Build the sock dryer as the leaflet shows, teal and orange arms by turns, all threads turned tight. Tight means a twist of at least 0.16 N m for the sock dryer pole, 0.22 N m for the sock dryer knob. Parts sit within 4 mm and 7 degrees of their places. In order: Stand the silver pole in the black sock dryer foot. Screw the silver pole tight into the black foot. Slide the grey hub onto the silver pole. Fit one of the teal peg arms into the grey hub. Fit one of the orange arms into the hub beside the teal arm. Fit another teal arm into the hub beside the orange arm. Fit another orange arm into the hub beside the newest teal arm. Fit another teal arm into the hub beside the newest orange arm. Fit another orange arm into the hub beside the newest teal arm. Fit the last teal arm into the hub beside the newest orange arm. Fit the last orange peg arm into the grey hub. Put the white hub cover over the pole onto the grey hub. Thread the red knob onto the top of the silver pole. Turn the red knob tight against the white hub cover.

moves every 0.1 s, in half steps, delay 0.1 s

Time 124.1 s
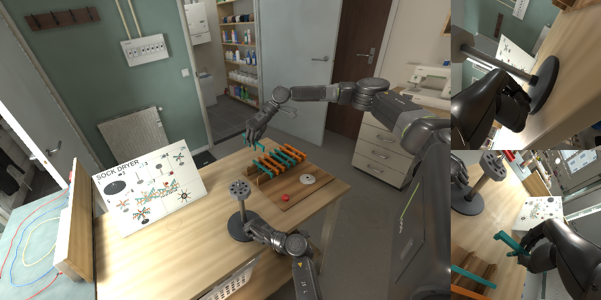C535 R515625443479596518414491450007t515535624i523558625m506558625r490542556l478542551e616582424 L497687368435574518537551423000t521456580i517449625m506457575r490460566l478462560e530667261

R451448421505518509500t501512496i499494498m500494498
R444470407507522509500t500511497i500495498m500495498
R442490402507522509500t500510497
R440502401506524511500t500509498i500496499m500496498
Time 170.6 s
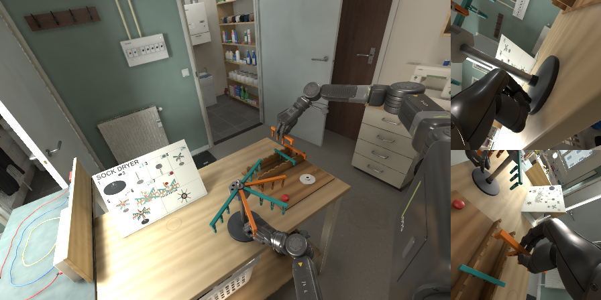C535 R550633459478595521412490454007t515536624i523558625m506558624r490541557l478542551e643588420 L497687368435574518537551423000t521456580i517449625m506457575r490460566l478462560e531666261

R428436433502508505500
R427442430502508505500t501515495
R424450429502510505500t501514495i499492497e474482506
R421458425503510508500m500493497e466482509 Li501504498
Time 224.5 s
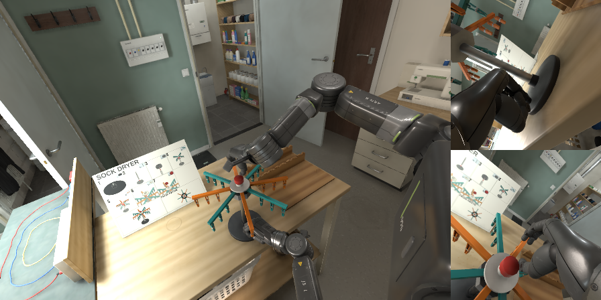C535 R494623391487597523455474586038t508526622i524579625m507579625r490540566l479539560e571568408 L497687369435574518537551423000t521456580i517449625m506457575r490460566l478462560e530666261

R472504464t505484501
R461500479t509490501
R461500501t511497501
R464500518t509502501e491498492 Li501505498
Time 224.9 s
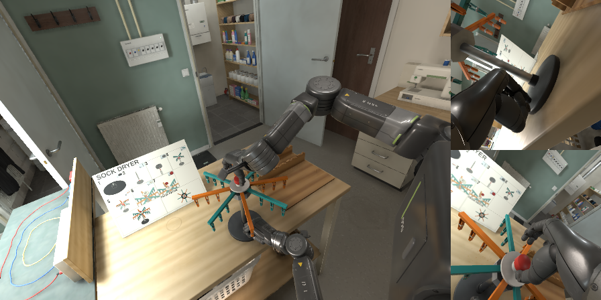C535 R489623385488597523455474585058t510505624i524579625m507579625r490540566l479539560e566569405 L497687368436574519537551423000t521456580i517449625m506457575r490460566l478462560e531666261

R480500531t506505501
R495498537t503506501
R514498534t500507500
R527500529t496508500
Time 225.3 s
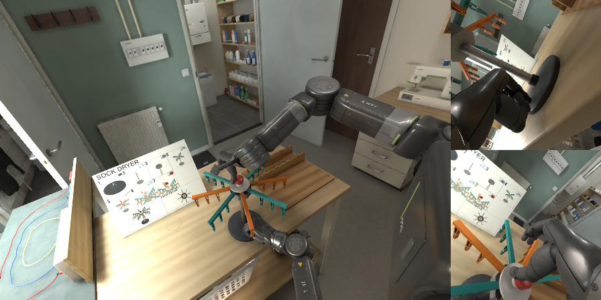C535 R486623391488597522455474585056t522508625i524579625m507579625r490540566l479539560e565569404 L497687368436574519537551423000t521456580i517449625m506457575r490460566l478462560e531666261

R539500516t492507500 Li501505498
R544502499t490503500
R541504480t487496500
R529504462t487489501e499494497
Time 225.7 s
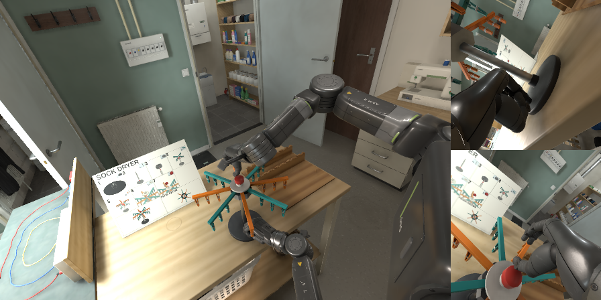C535 R492623394487597523456474586036t521528623i524579625m507579625r490540566l479539560e570569408 L497687369436574519537551423000t521456580i517450625m506457575r490460566l478462560e531666261

R509504454t490483501e482494486
R488504451t496479501e469496476
R481504462t503480501 Li501503498
Rt508487501
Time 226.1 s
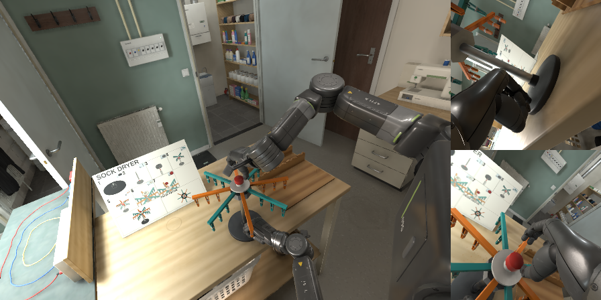C535 R494623387488597523455474585050t503513623i524579625m507579625r490540566l479539560e569568407 L497687369435574518537551423000t521456580i517450625m506457575r490460566l478462560e530666261

Rt510495501
Rt507503501
Rt504508501
hold
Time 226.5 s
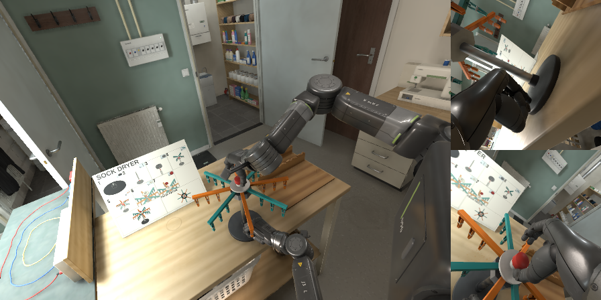C535 R492623385488597523455474585057t514507624i524579625m507579625r490540566l479539560e567568405 L497687368436574519537551423000t521456580i517449625m506457575r490460566l478462560e531666261

Rt501506500
R498500499t501506500
Rt501507500
Rt501507499
Rt501508499 Li500504498
Rt501508499
hold
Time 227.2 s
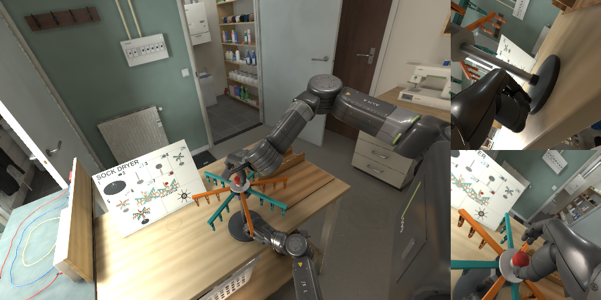C535 R493623385488597522455474585052t515512624i524579625m507579625r490540566l479539560e567568405 L497687368436574519537551423000t521456580i517449625m506457575r490460566l478462560e531666261

R495498502t501508500
R482496506t501509500
R470496509501502498500
R465496520t502511499
R472498531t501513499
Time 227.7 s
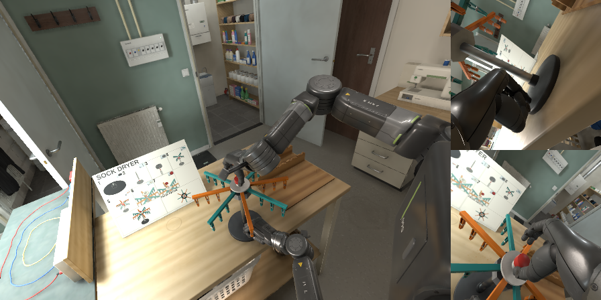C535 R490623385488597522455475585054t515510625i524579625m507579625r490540566l479539560e565568404 L497687368436574519537551423000t521456580i517449625m506457575r490460566l478462560e531666261

R487500542
R504500543t497510499
R522500535t496504499
R532500522t496499500
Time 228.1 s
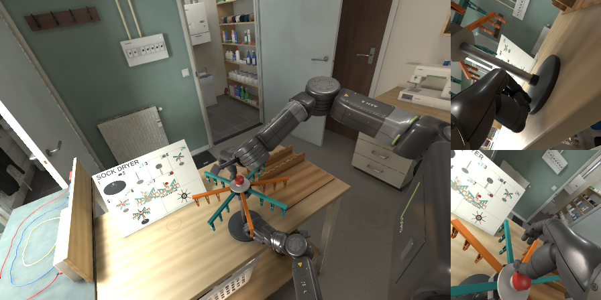C535 R487623392489597523455475586041t518522624i524579625m507579625r490540566l479539560e566569405 L497687368436574519537551423000t521456580i517449625m506457575r490460566l478462560e531666261

R536498502t497496500e529492519
R534498486t498494501e518490510
R525500472t499492501e503492499
R511502463t500491501
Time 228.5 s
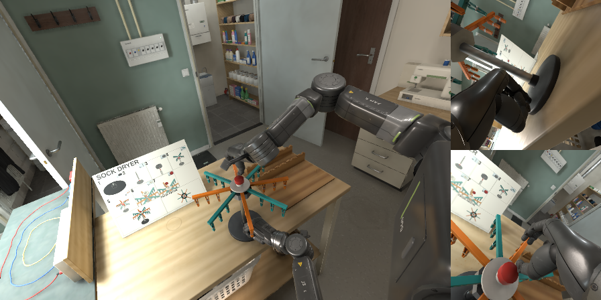C535 R494623394488597523455474586041t514523623i524579625m507579625r490540566l479539560e572568409 L497687368436574519537551423000t521456580i517449625m506457575r490460566l478462560e531666261

R494502458500500500500t502490501
R477500462t504489501
R463500476t507492501
R456500490t509497501
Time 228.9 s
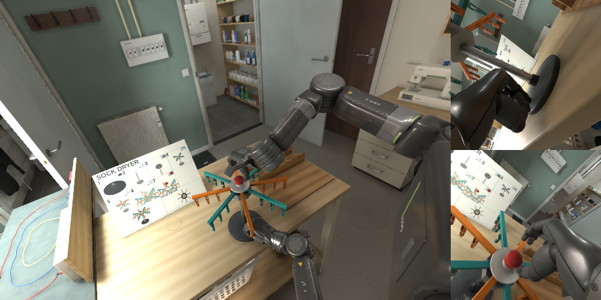C535 R494623387489597523455474586051t509513624i524579625m507579625r490540566l479539560e568568406 L497687368435574518537551423000t521456580i517449625m506457575r490460566l478462560e530666261

R457500510t509502501 Li501504498
R467500527t507507500
R484498539t504510500
R500498541t501511500e520496515
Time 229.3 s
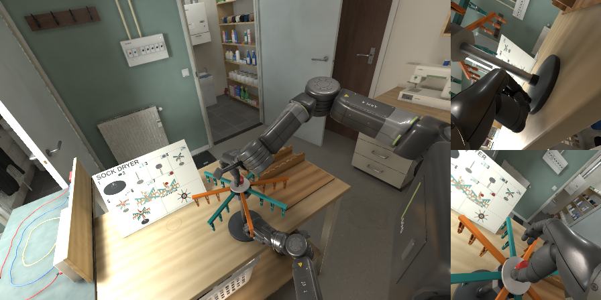C535 R487623387489597523455475586059t518505625i524579625m507579625r490540566l479539560e565569404 L497687368436574519537552423000t521456580i517449625m506457575r490460566l478462560e531666261

R519500536t497511500e528494521
R532500527t494509500 Li501505498
R540502508t492503500
R539502490t490497500
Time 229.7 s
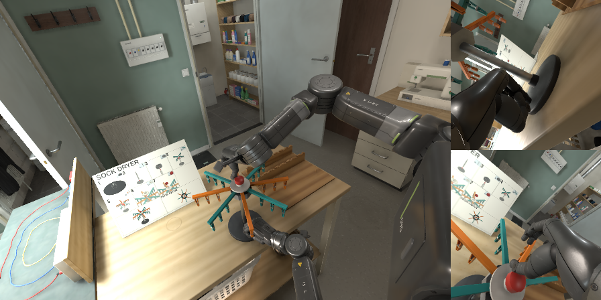C535 R489623394488597523456474586043t525521624i524579625m507579625r490540566l479539560e569568407 L497687369436574519537551423000t521456580i517449625m506457575r490460566l478462560e531666261

R530502471t489493500
R514504461t491488501 Li501503498
R495504456t495486501
R481502462t500487501
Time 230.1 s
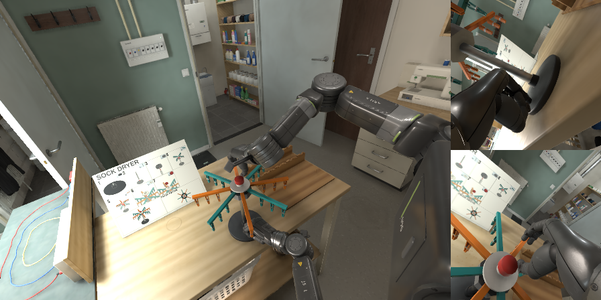C535 R495623391488597523456474586041t511523623i524579625m507579625r490540566l479539560e571568409 L497687369435574518537551423000t521456580i517450625m506457575r490460566l478462560e530666261

R480498476t504491500
R489498491t506496500
Rt508500501
Rt506502501
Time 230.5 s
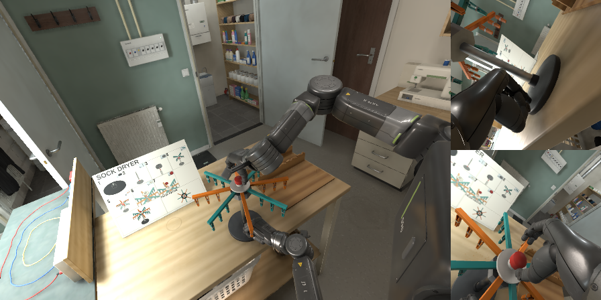C535 R493623386488597523455474586055t510508624i524579625m507579625r490540566l479539560e567569406 L497687368436574519537551423000t521456580i517449625m506457575r490460566l478462560e531666261

Rt505504501
Rt504505500
Rt503500500i500499500m500499500
R498502495491500496500t501502500e504496502 Li500504498
R499506491478500491500t501515499i499493499m500493498r500500498l500500499e508500506 Li500504498
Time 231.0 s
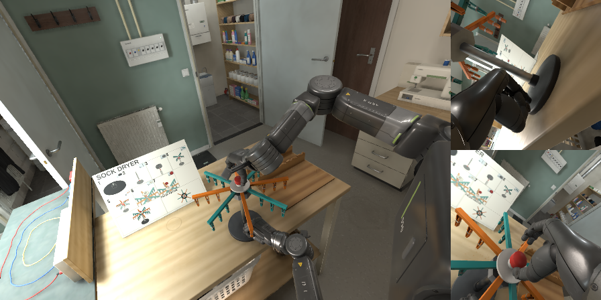C535 R493623386488597523455474586055t515508624i524579625m507579625r490540566l479539560e567569406 L497687368436574519537551423000t521456580i517449625m506457575r490460566l478462560e531666261

R502510490469500485500t501532495i498485498m499485496r500500497l500500497
R505512489468498484500t503546486i498477495m499478493
R502508494478466486500r500500497l501500497
R499502502489422491500t500493501i501509502m501509503r500500502l500500502
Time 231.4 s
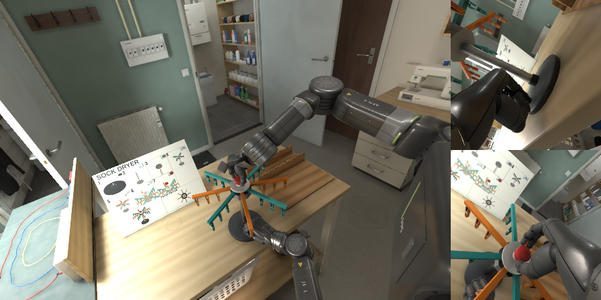C535 R494626383497600505453494588026t515525623i523566624m506566622r490540563l479539557e569570407 L497687368436574519537551423000t521456580i517449625m506457575r490460566l478462560e531666261

R500502500497392497500t499491502i501511502m501510504r500500502l500500502e583514550
R500502500500386500500t499490501i501511502m501512504
R498500499499390502500t499494500i500504500m500505501r500500502l500500501e572512535
R498500499499398502500t500499500i500499500m500499500
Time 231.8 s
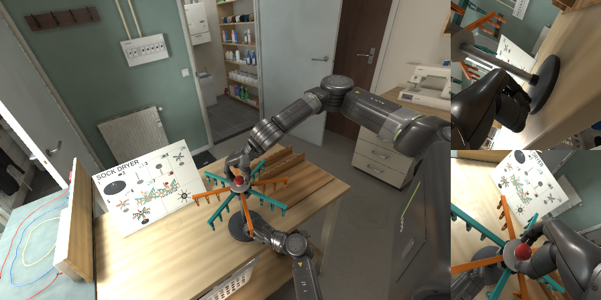C535 R495626383501600500410501544042t515519625i524576626m507576626r490540565l479539559e582573416 L497687368436574519537551423000t521456580i517449625m506457575r490460566l478462560e530666261

R498498499499406502500t500502500m500497499
R498500499500412500500i500498500
R496498498499414502500
R496498498499412502500e479560498
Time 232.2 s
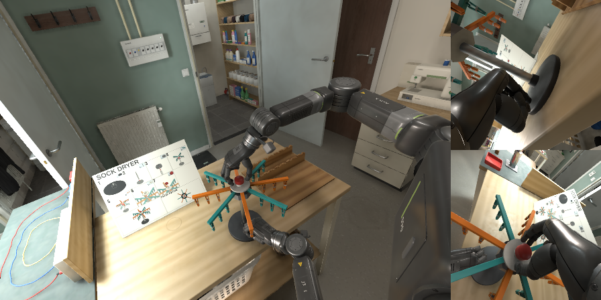C535 R495626383501600500402501479041t515518625i524575626m507575625r490540566l479539559e589577420 L497687368436574518537551423000t521456580i517449625m506457575r490460566l478462560e531666261

R498498499502402501500e458580487
R498500499502398501500
R498500499499428502500
R497500497
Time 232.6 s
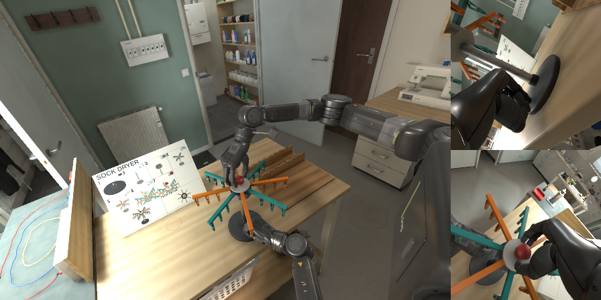C535 R495626383500600500435500424040t515519625i524574626m507575625r490540566l479539559e582590417 L497687368436574518537551423000t521456580i517449625m506457575r490460566l478462560e531666261

hold
hold
Li500503498
Rt500505500i500494500m500495500
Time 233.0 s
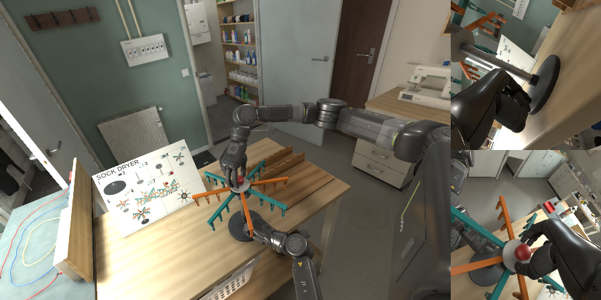C535 R495626383499600499446499416040t515519625i524574626m507575625r490540566l479539559e580591416 L497687368436574519537551423000t521456580i517449625m506457575r490460566l478462560e531666261

R498498499501504498500t500510500m500490500
R498498499501508498500t500505500i500494500m500495500
R500500500500510500500t500505500i500494500m500495500
R500500500500528500500t501514496i499493498m499494497r500500499l500500499
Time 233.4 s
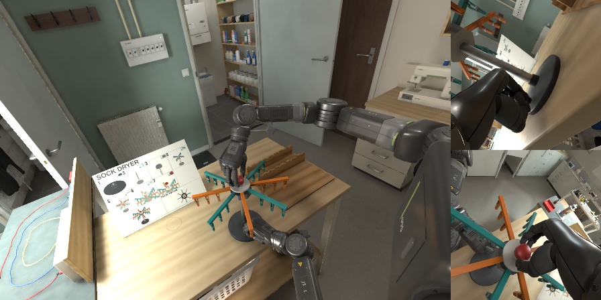C535 R494626383500600500444500417029t515524625i524569626m507568626r490540566l479539559e580590416 L497687368436574519537551423000t521456580i517450625m506457575r490460566l478462560e531666261

R500500500500560500500t503531489i498485495m499486494r500500497l500500497
R498500499500588500500t505538483i497481493m499482492
R499498497500596500500t506535485m499484493r500500497l501501497
R499498497500594500500t507536484i497480493m499482493r500500497l501501498
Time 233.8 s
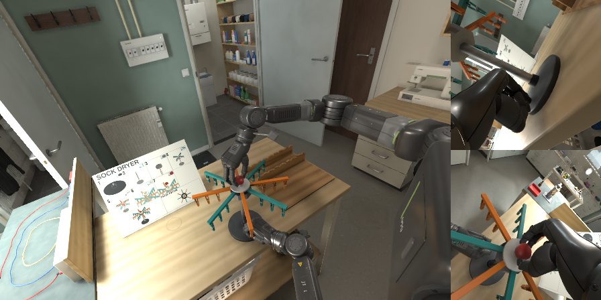C535 R495626383500600500418500443024t513528624i525567625m506566624r491540564l479539557e586589419 L497687368436574519537551423000t521456580i517449625m506457575r490460566l478462560e531666261

R497498497500594500500t506528490i497483495m500486495l501501498
R496498498500598500500t506524492i497485496m501489496r500500497l500500498
R496498498500602500500t507524492i497486496r500500497l500500498
R496498498500608500500t507523492i497487496m500490496l500500498
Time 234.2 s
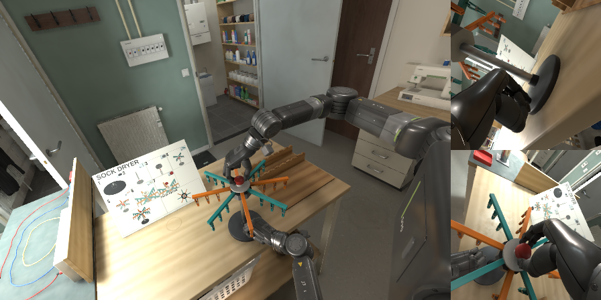C535 R495626383500600500400500505023t512528624i525567625m506566625r491540561l479540554e588583420 L497687368435574518537551423000t521456580i517449625m506457575r490460566l478462560e531666261

R496498498500616500500t507522493m499490497r499501497l500501498
R494498498500620500500t506519494i497489497m499492497e410482451
R494498498501620498500t506518495l500501498 Li501503499
R497498497499620497500i498490497m500494498r500501499e411462434
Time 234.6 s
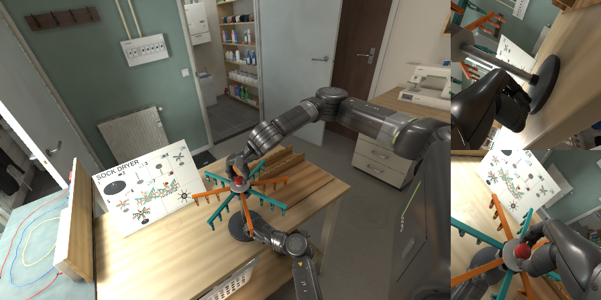C535 R495626383499600499431500572024t514527624i524567625m506565625r490541557l479541552e575581413 L497687368435574518537551423000t521456580i517449625m506457575r490460566l478462560e531666261

R496498498501606498500t506520494i498489497m500493498e428444435
R496498498501564498500t506522493i498488496m500492497r500502499
R498498499501526498500t506525492i498487496m500491497e483480480
Ri498486496m500490496
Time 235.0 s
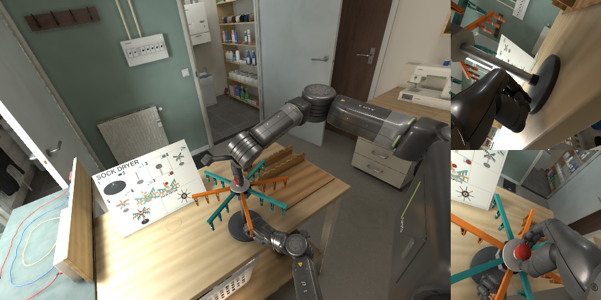C535 R495626383499600500491500600024t513527624i524567625m505565625r490542556l478542551e562573402 L497687368436574519537551423000t521456580i517449625m506457575r490460566l478462560e531666261

Rt507527491
Rt507524492i498487496 Li500504498
R496498498500498500500t503511498i499494499m500496499
R496498498500492500500t500499500i500501500m500501500e503486499
R496498500498460499500t500499500i500501500e528470516 Li501504498
